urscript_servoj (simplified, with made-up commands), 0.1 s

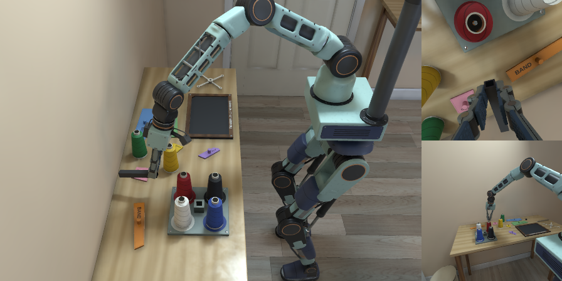R joints -9 54 28 76 -33 44 55, 633 285 114, 22 9 -97, 15 98 13, 17. Torso joints 392. Base. Camera 446 1174 1057, 1 -74 -67, -100 -1 1
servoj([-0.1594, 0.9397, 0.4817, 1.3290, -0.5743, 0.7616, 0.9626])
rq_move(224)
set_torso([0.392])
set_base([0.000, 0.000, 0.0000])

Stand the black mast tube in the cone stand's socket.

servoj([-0.0752, 0.9366, 0.5745, 1.2681, -0.4539, 0.8655, 0.9424])
rq_move(255)
